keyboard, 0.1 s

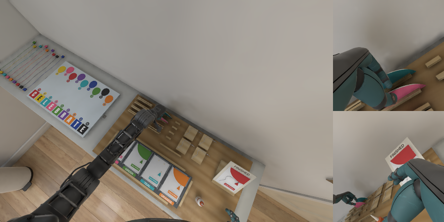R 242 729 -250, -73 13 67, 68 1 74, 96, tips 16 -12 123, 24 106 124, 6 106 126, -10 40 66. L -34 798 272, -1 100 -1, -54 -1 -84, 4, tips 15 -34 124, 15 -61 125, 7 -43 74, -10 -40 66. Base. Head 3 69. Camera 874, 0 93 36, 100 0 0

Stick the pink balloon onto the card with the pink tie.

L> f1 x4 thumb 0 -3 0 index 0 2 0
